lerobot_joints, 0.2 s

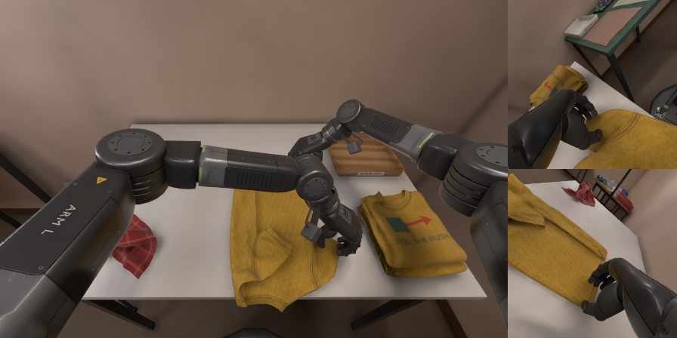R joints 87 28 -98 50 130 -66 -78, 599 -163 837, -1 1 -100, 4 100 1, 36, tips 15 21 124, 20 72 126, 4 72 125, -12 72 122, -28 74 109. L joints 89 -2 -101 85 101 -49 -24, 338 -189 841, -2 8 -100, 28 96 7, 27, tips 15 -26 125, 21 -67 125, 4 -68 125, -13 -68 122, -28 -70 109. Torso joints 257. Base. Head 0 42. Camera 113 -2 1347, 69 0 -72, 0 -100 0
{"right_j1.pos": 87.2, "right_j2.pos": 28.0, "right_j3.pos": -97.6, "right_j4.pos": 49.8, "right_j5.pos": 129.7, "right_j6.pos": -65.7, "right_j7.pos": -77.6, "right_grip.pos": 37, "right_thumb_x.pos": 15.3, "right_thumb_y.pos": 21.3, "right_thumb_z.pos": 124.5, "right_index_x.pos": 20.5, "right_index_y.pos": 72.2, "right_index_z.pos": 125.7, "right_middle_x.pos": 4.0, "right_middle_y.pos": 72.1, "right_middle_z.pos": 125.4, "right_ring_x.pos": -12.4, "right_ring_y.pos": 72.1, "right_ring_z.pos": 122.0, "right_little_x.pos": -27.7, "right_little_y.pos": 74.4, "right_little_z.pos": 109.1, "left_j1.pos": 88.7, "left_j2.pos": -2.4, "left_j3.pos": -100.6, "left_j4.pos": 85.1, "left_j5.pos": 100.7, "left_j6.pos": -48.8, "left_j7.pos": -23.9, "left_grip.pos": 28, "left_thumb_x.pos": 14.7, "left_thumb_y.pos": -25.8, "left_thumb_z.pos": 124.5, "left_index_x.pos": 21.1, "left_index_y.pos": -67.4, "left_index_z.pos": 125.3, "left_middle_x.pos": 4.1, "left_middle_y.pos": -68.0, "left_middle_z.pos": 125.1, "left_ring_x.pos": -12.6, "left_ring_y.pos": -68.3, "left_ring_z.pos": 121.6, "left_little_x.pos": -27.8, "left_little_y.pos": -70.2, "left_little_z.pos": 108.9, "t1.pos": 257.3, "forward.pos": 0.0, "left.pos": 0.0, "turn_left.pos": 0.0, "pan.pos": 0.0, "tilt.pos": 41.9}

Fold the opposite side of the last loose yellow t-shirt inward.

{"right_j1.pos": 85.8, "right_j2.pos": 25.1, "right_j3.pos": -97.4, "right_j4.pos": 44.8, "right_j5.pos": 129.8, "right_j6.pos": -66.4, "right_j7.pos": -80.4, "right_grip.pos": 37, "right_thumb_x.pos": 15.2, "right_thumb_y.pos": 21.4, "right_thumb_z.pos": 124.5, "right_index_x.pos": 20.5, "right_index_y.pos": 72.9, "right_index_z.pos": 125.5, "right_middle_x.pos": 4.0, "right_middle_y.pos": 72.2, "right_middle_z.pos": 125.3, "right_ring_x.pos": -12.0, "right_ring_y.pos": 71.2, "right_ring_z.pos": 121.7, "right_little_x.pos": -28.0, "right_little_y.pos": 74.6, "right_little_z.pos": 109.1, "left_j1.pos": 85.0, "left_j2.pos": -4.7, "left_j3.pos": -98.4, "left_j4.pos": 81.6, "left_j5.pos": 97.9, "left_j6.pos": -51.4, "left_j7.pos": -26.0, "left_grip.pos": 28, "left_thumb_x.pos": 14.8, "left_thumb_y.pos": -25.7, "left_thumb_z.pos": 124.5, "left_index_x.pos": 21.1, "left_index_y.pos": -67.4, "left_index_z.pos": 125.3, "left_middle_x.pos": 3.6, "left_middle_y.pos": -68.2, "left_middle_z.pos": 125.4, "left_ring_x.pos": -12.5, "left_ring_y.pos": -68.4, "left_ring_z.pos": 121.6, "left_little_x.pos": -27.8, "left_little_y.pos": -70.9, "left_little_z.pos": 108.9, "t1.pos": 258.6, "forward.pos": 0.0, "left.pos": 0.1, "turn_left.pos": 0.0, "pan.pos": -0.2, "tilt.pos": 41.9}
